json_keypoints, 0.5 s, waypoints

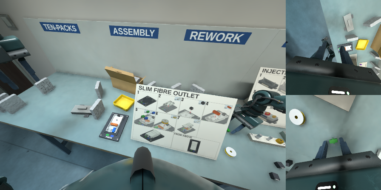R 397 -456 23, -7 20 -98, 93 36 1, 39. L 392 382 325, 0 -1 -100, 77 -64 1, 45. Base. Head 0 43. Camera 112 0 524, 73 0 -68, 0 -100 0
{"right": {"points": [405.8, -479.9, 140.4, 370.1, -466.6, 23.0, 424.6, -445.3, 23.4]}, "left": {"points": [391.0, 382.9, 445.1, 416.4, 361.4, 325.4, 366.7, 402.9, 324.9]}, "base": [0.0, 0.0, 0.000], "head": [-0.001, 0.750]}

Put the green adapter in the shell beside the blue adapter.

{"right": {"points": [405.3, -479.7, 135.6, 369.7, -466.5, 18.0, 424.2, -445.2, 18.5]}, "left": {"points": [390.9, 383.4, 445.6, 416.9, 361.9, 326.0, 366.6, 402.7, 325.3]}, "base": [-0.2, -0.1, 0.000]}
